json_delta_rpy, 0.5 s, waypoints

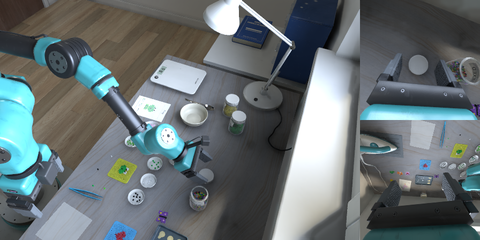R 603 -329 1068, 0 0 -100, 0 100 0, 94. L 939 -67 788, 77 -9 -64, -11 -99 0, 75. Camera 921 -551 1615, -9 63 -77, 99 15 1

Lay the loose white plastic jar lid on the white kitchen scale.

{"right": {"position": {"x": 0.0, "y": -0.1, "z": -0.1}}, "left": {"position": {"x": 11.0, "y": -1.1, "z": -22.1}, "rotation": {"roll": 0.0, "pitch": -0.1, "yaw": 0.0}, "grip": 0.49}}
